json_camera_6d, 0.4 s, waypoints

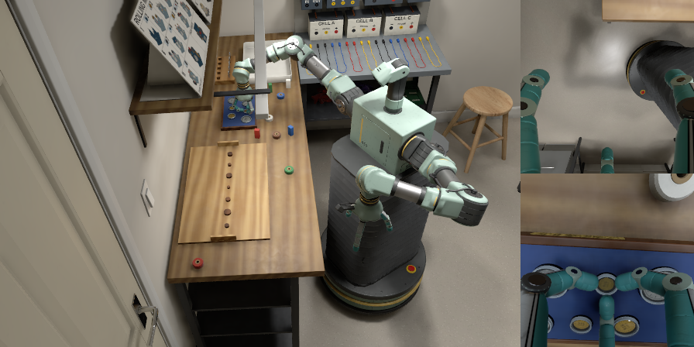R -72 -316 2347, 6 70 71, -43 66 -62, 22, tips 0 -20 132, 16 9 132, -16 9 132. L 347 186 1537, 7 71 71, -52 -58 63, 142, tips 0 82 147, 71 -41 147, -71 -41 147. Base. Camera 1451, -6 -71 -71
{"right": {"position": [-0.072, -0.316, 2.347], "rotation": [0.899, 0.267, -0.348, -0.434, 0.657, -0.616], "gripper": 0.022, "thumb": [0.000, -0.020, 0.132], "index": [0.016, 0.009, 0.132], "middle": [-0.016, 0.009, 0.132]}, "left": {"position": [0.347, 0.186, 1.537], "rotation": [-0.850, 0.410, -0.331, -0.523, -0.578, 0.627], "gripper": 0.142, "thumb": [0.000, 0.082, 0.147], "index": [0.071, -0.041, 0.147], "middle": [-0.071, -0.041, 0.147]}, "base": [0.000, 0.000, 0.000]}

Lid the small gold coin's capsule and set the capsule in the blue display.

{"right": {"position": [-0.072, -0.316, 2.348], "rotation": [0.898, 0.266, -0.350, -0.434, 0.657, -0.616], "gripper": 0.040, "thumb": [0.000, -0.029, 0.132], "index": [0.024, 0.014, 0.132], "middle": [-0.024, 0.014, 0.132]}, "left": {"position": [0.346, 0.185, 1.538], "rotation": [-0.850, 0.411, -0.330, -0.523, -0.578, 0.627], "gripper": 0.142, "thumb": [0.000, 0.082, 0.147], "index": [0.071, -0.041, 0.147], "middle": [-0.071, -0.041, 0.147]}, "base": [0.000, 0.000, 0.000]}
